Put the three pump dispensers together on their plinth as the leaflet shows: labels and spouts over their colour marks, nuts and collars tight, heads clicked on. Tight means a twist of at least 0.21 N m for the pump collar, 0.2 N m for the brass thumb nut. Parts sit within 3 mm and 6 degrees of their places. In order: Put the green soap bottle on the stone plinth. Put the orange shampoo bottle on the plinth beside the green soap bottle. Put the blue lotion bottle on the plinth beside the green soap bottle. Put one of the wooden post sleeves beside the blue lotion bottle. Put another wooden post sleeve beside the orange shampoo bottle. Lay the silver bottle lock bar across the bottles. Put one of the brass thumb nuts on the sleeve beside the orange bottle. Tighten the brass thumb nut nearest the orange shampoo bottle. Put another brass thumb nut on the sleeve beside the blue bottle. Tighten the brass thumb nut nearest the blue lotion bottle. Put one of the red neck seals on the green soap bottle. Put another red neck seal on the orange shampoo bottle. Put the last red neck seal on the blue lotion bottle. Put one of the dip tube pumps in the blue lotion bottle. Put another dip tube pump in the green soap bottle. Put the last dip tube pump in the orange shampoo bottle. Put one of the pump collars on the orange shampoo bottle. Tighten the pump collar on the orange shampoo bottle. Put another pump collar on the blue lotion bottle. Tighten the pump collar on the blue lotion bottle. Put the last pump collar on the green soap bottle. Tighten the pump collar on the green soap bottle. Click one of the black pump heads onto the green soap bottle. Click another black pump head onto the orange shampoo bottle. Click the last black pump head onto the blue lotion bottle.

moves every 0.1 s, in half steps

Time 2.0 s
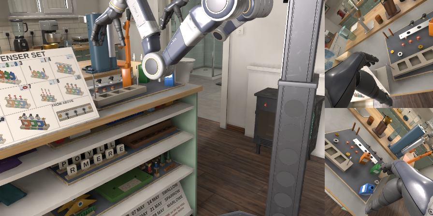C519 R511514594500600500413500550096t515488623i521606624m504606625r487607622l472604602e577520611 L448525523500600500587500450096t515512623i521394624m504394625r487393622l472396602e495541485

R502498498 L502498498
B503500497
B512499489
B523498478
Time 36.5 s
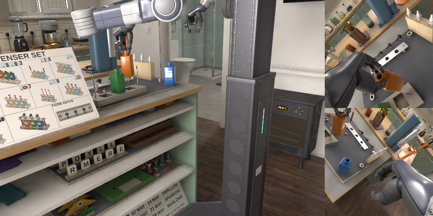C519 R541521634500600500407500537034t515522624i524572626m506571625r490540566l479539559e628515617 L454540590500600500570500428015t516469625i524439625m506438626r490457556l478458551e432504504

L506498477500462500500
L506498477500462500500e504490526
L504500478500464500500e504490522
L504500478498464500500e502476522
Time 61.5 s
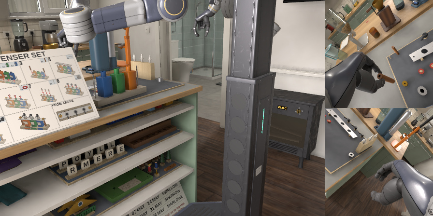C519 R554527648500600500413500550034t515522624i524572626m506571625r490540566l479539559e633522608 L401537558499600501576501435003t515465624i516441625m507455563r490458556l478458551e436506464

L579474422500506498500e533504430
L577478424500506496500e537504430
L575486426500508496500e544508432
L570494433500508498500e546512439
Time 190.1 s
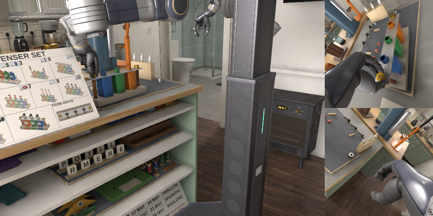C519 R554527647500600500413500550034t515522624i524572626m506571625r490540566l479539559e634521608 L424557535500600500492500400018t515470624i524437625m506436626r490457556l478458551e450499439

L502500498500482500500t500502500i500499500m500498500
L502498498500454500500t500503500i500497500m500497500e512460483
L502498498500436500500t500503500i500496500m500496500
L502498498500432502500t500504500i500495500m500496500r500501502l500501502
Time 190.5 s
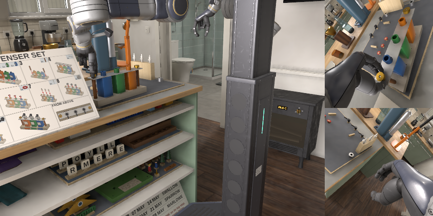C519 R554527647500600500413500550034t515522624i524572626m506571625r490540566l479539559e634522608 L424557535501600500520499402024t515473624i524434625m506433626r490457556l478458551e452492437

L502498498500432500500i500496500r500501503l501502503e500472502
L502496500500432500500r500500505l501502506
L500498500500428500500r500500505l500501503e483520516
L500498500500424502500r500501503
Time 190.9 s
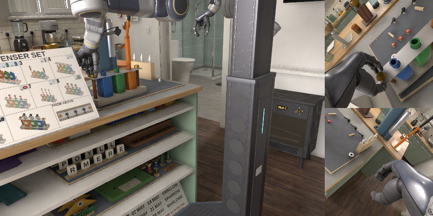C519 R554527648500600500413500550034t515522624i524572626m506571625r490540566l479539559e633521608 L424557535501600499566499425031t515476624i524430625m506430626r490458561l479460556e451490438

L500496500500418502500r500500502l500500502
L498496500500408502500r500500502e446534567
L500498500500402500500r500500502e438526590
L500498500500398500500r500500502l500500502
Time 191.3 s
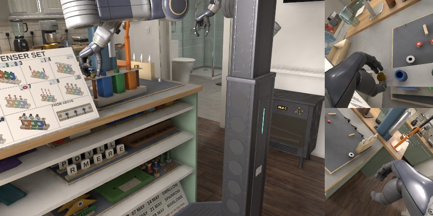C519 R554527647500600500413500550034t515522624i524572626m506571625r490540566l479539559e633521608 L424556535501600501598500482031t515476624i524430625m506430626r490459563l478460558e441497451

L502500498498398500500e449520613
L504502498496400500500r500501502e455472615
Re500502500 L504504498496400498500t500495500i500505500m500506500l501501501e467438612
L502502498498398498500e479426598
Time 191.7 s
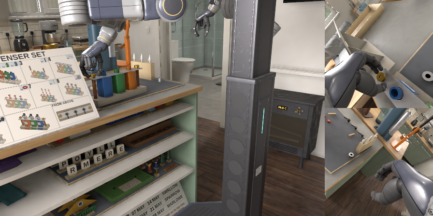C519 R554527648500600500413500550034t515522624i524572626m506571625r490540566l479539559e633522608 L424557535500600501584500554029t515475624i524431626m506431626r490459566l478460559e432493475

L502498498498410500500t500495500i500506500m500506500e492434579
L502498498498448500500t500498499i500502499m500502499e498456546
Lt501490498i499505499m500505498r500500499l500500499e502476518
Lt502484496i499507498m500507497r500500497l500500497
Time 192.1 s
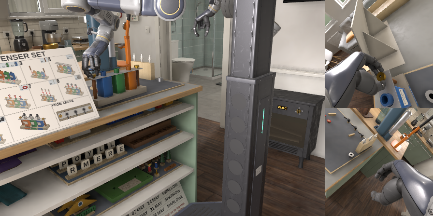C519 R554527648500600500413500550034t515522624i524572626m506571625r490540566l479539559e634521608 L424557535500600500555500584020t515471624i524435625m506436625r490460566l479461560e431483486

L500498498500512500500t502484496i499508498m500507497l501500497e502484500
L500498498500550500500i499508498m499507498r500500497e506468479
L500500496500584500500t501486496r500500497l501499497e509476449
L500500496500598500500t501487496e513492424
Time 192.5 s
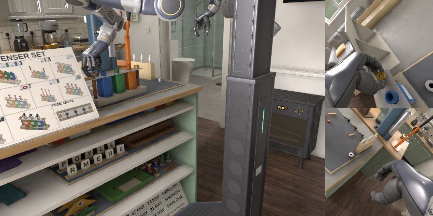C519 R554527648500600500413500550034t515522624i524572626m506571625r490540566l479539559e634522608 L424557535500600500574500567018t515469624i524436625m506438625r490460563l479461557e432479481

L500500498502600500500i499507498m500505498r500500497e519500408
L502500498502600498500t501489496i499506498r500500497l500500498e530514393
L502500498500600500500t500490497m501504498l500500498
L502500498500600500500t500491498m500503499r500499497l500500498
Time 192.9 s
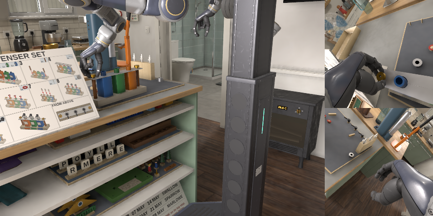C519 R554527647500600500413500550034t515522624i524572626m506571625r490540566l479539559e633522608 L424557535500600500599500489018t515470624i524436625m506438625r490460559l479460553e438480459

L502500498500596500500t500489498m500504499l500499498e556476412
L502500498502582500500t501487496m500505498
L504500498502570498500t500488496r499499499e536488456
L502502498500564498500t500490497m500504498l500499499e525496469
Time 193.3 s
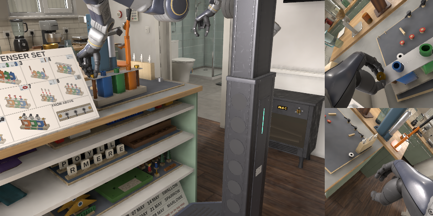C519 R554527648500600500413500550034t515522624i524572626m506571625r490540566l479539559e633521608 L424557535500600499574499432018t515469624i524436625m506437625r490459557l479459551e448475444

L502502498502558500500t500492498r499498499e518500480
L502500498502554500500t501489497i499507498m500505498e512514481
L502500498500552498500t501487496i499508498m500506498e506538479
L502500500500556498500e502576480
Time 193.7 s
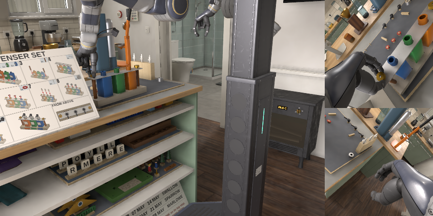C519 R554527648500600500413500550034t515522624i524572626m506571625r490540566l479539559e633521608 L424557535500600500540500408018t515469624i524436625m506437625r490457556l478458551e451478440

L502500500500564500500i498508498e500618482
L504500500500572500500e496630498
L504500498502558500500
L504500500500528500500
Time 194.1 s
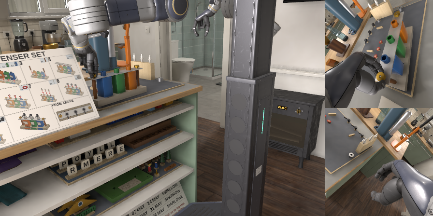C519 R554527647500600500413500550034t515522624i524572626m506571625r490540566l479539559e633521608 L424557535501600500499500400018t515469624i524436625m506438625r490457556l478458551e451501439

hold
hold
L504500498500500500500
hold
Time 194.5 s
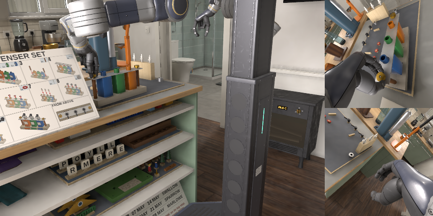C519 R554527647500600500413500550034t515522624i524572626m506571625r490540566l479539559e633522608 L424557535500600500492500400018t514470624i523437625m506438625r490457556l478458551e451501439

hold
Lt501494498i500503499m500502499
L504500498500494500500t499500500i500501500m500501500
L502498498500470500500t500501500i500498500m500499500
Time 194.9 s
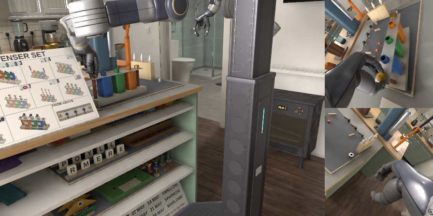C519 R554527648500600500413500550034t515522624i524572626m506571625r490540566l479539559e633522608 L424557535501600500493500400019t514471624i524436625m506437625r490457556l478458551e451501439

L502498498498442502500t500502500i500497500m500497500e511448485
L502498498498430502500t501503500i500496500m500496500e505414491
L502498498500434502500t501504500i500496500m500496500e499412506
L502498498500438500500
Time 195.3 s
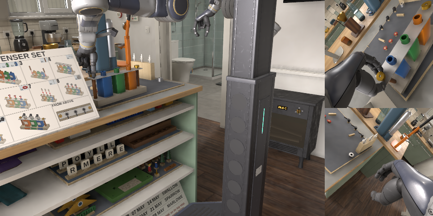C519 R554527647500600500413500550034t515522624i524572626m506571625r490540566l479539559e633522608 L424557535500600499543499410028t514474624i524432625m506433625r490457556l478458551e452487437

L502496500500438500500m500498500
L502496500500432500500m500498500r500501502l500501501
L500496500502426502500r500502506l500502505
L500496498502420502500t501501500r500501505l500502504
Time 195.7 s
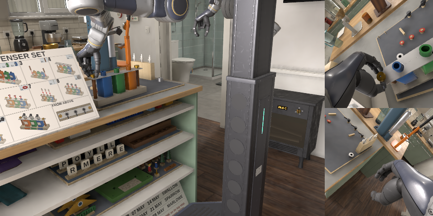C519 R554527648500600500413500550034t515522624i524572626m506571625r490540566l479539559e633522609 L424557535501600500582500443030t514476624i524431625m506430625r490459559l478460553e449487441

L500498500500410502500i500499500r500501503l501501506
L500500500500402500500r500502504e437534594
L500500500500398500500l501500504
L502500500498398500500e450528611
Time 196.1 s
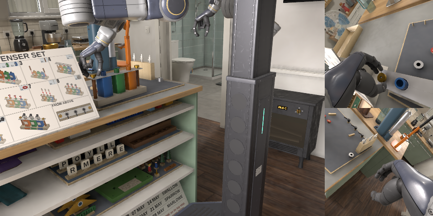C519 R554527648500600500413500550034t515522624i524572626m506571625r490540566l479539559e633521608 L424556535500600502599500512031t515476624i524430625m506430625r490461564l479461558e437495458

L506502497498400498500r500500502e459486614
L504504498498400498500t500496500i500505500m500505500r500499502e473444613
Re498502504 L502502498498398500500e484430602
L502496500498414500500m500505500e496434583
